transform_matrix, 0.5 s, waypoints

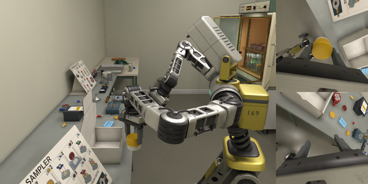R 431 -98 195, 57 0 -82, 71 -50 49, 80. L 420 242 191, 0 0 -100, 88 -48 -1, 61. Base. Camera 157 1106 687, 26 -92 -30, -96 -27 -1
right matrix: 0.412 0.713 0.567 0.431 0.867 -0.499 -0.001 -0.098 0.282 0.492 -0.824 0.195; gripper: 0.080
left matrix: 0.479 0.878 -0.004 0.420 0.878 -0.479 0.004 0.242 0.001 -0.005 -1.000 0.191; gripper: 0.061
base: 0.000 0.000 0.000

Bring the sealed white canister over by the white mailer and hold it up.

right matrix: 0.412 0.713 0.568 0.430 0.866 -0.499 -0.001 -0.098 0.283 0.492 -0.823 0.195
left matrix: 0.480 0.877 -0.004 0.420 0.877 -0.480 0.004 0.242 0.001 -0.005 -1.000 0.191; gripper: 0.051
base: 0.105 0.012 0.221
